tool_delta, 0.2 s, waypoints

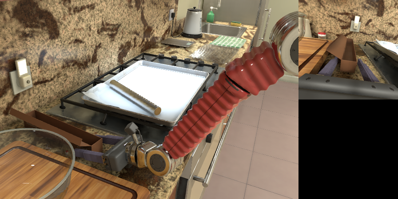R -164 514 698, -83 26 50, 51 0 86, 78. Camera 530, 2 44 90, 100 -5 0

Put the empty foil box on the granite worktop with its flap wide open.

R504501452499501500500
